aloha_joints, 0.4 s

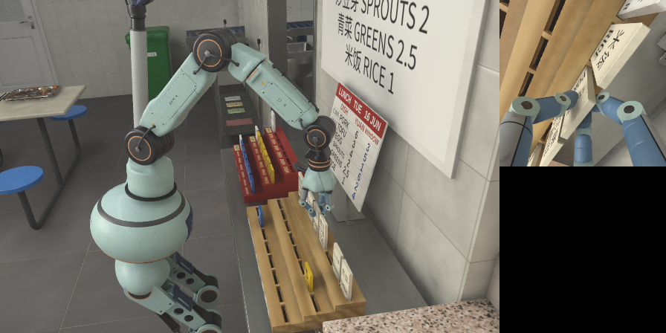R joints 27 28 97 5 47 -31, 448 -232 132, 0 0 -100, 100 1 0, 2, tips 0 -13 145, 4 5 144, -6 5 143. Torso joints 265. Base. Camera 170 -1198 815, 8 88 -46, 99 -12 -6
[0.467, 0.494, 1.690, 0.092, 0.827, -0.536, 0.02, 0.000, -0.013, 0.145, 0.004, 0.005, 0.144, -0.006, 0.005, 0.143, 0.265, 0.000, 0.000, 0.000]

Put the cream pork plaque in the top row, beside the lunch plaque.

[0.472, 0.401, 1.641, 0.083, 0.968, -0.525, 0.17, 0.000, 0.012, 0.129, -0.022, -0.013, 0.119, 0.019, -0.012, 0.121, 0.265, 0.000, 0.000, 0.000]
